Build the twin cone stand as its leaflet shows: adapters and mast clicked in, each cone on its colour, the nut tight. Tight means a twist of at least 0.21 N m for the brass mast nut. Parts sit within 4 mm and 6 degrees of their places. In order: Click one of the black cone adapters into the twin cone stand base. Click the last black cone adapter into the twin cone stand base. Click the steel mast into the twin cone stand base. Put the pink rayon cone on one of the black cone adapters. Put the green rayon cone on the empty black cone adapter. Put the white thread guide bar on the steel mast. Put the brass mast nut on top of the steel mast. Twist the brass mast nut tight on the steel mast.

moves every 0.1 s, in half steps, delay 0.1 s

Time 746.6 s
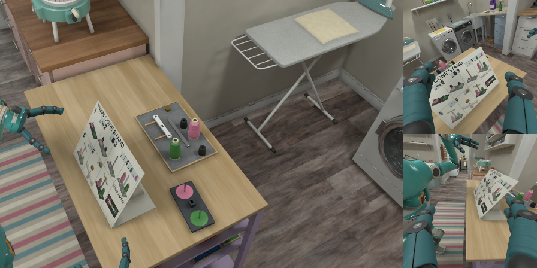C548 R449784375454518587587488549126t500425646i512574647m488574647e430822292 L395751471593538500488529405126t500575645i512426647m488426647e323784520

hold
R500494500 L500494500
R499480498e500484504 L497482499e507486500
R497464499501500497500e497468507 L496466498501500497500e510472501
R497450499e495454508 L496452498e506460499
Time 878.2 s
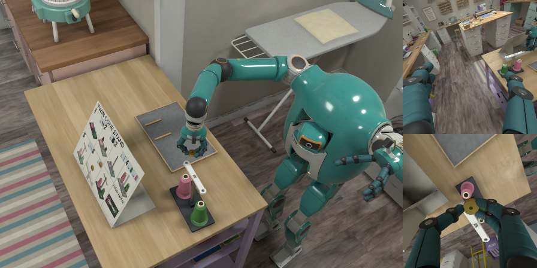C548 R515785479500600500600500505018t500482645i512518646m488516646e539742547 L628721412414538467477529593126t500575645i512426647m488426647e719753397

R517504434501462502500
R515512435500464500500
R513518443500468500500
R511518452499472503500
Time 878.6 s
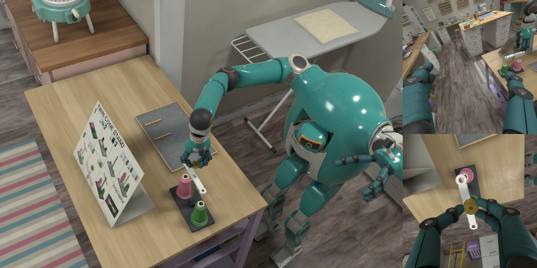C548 R518785465500600501594500533018t500482645i512518646m488516646e545741532 L628721412414538467477529593126t500575645i512426647m488426647e719753397

R507514465499478503500
R506508478498486501500
R501504490
hold
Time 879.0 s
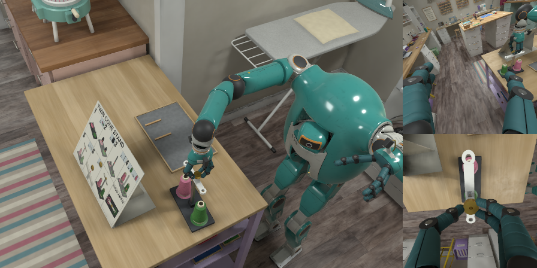C548 R520788457499600500588500548018t500482645i512518646m488516646e550742524 L628721412414538467477529593126t500575645i512426647m488426647e719753397

hold
hold
hold
R498502504502500499500
R495502508
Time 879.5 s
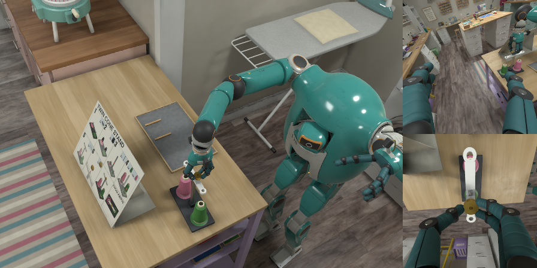C548 R520788456499600500587501549018t500482645i512518646m488516646e550742524 L628721412414538467477529593126t500575645i512426647m488426647e719753397

R495502508
R496504509
R494504510501500497500m500495499
R493504509
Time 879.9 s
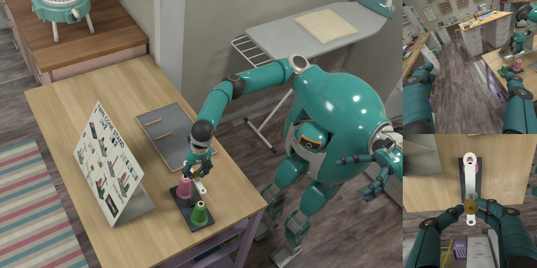C548 R519789458500600501587500549018t500482645i512518646m488516646e549742525 L628721412414538467477529593126t500575645i512426647m488426647e719753397

R493502509502500499500
R495504508
R497506507
R498508504
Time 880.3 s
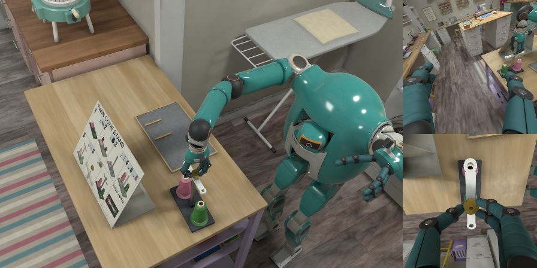C548 R518790460501600501587499549018t500482645i512518646m488517646e548743526 L628721412414538467477529593126t500575645i512426647m488426647e719753397

R499510503
R500512500
R500512500
R500510500
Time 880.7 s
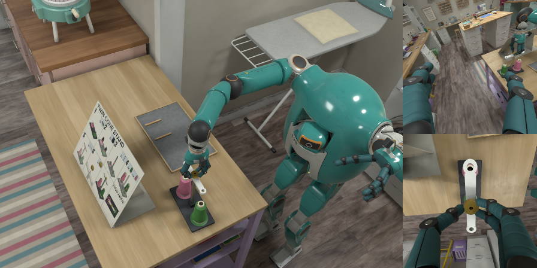C548 R518792460501600501587498548018t500482645i512518646m488517646e548744527 L628721412414538467477529593126t500575645i512426647m488426647e719753397

R500510500
R500500500
hold
hold
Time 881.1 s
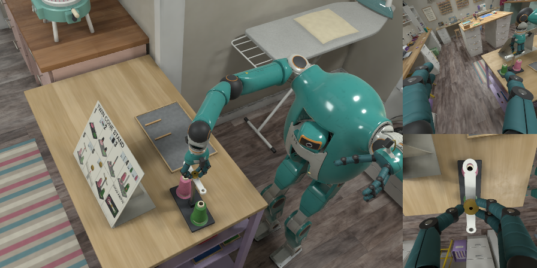C548 R518792460501600501587499548018t500482645i512518646m488516646e548745527 L628721412414538467477529593126t500575645i512426647m488426647e719753397

hold
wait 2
R499500498500506500500
R501500497500516500500
R501500497500544500500
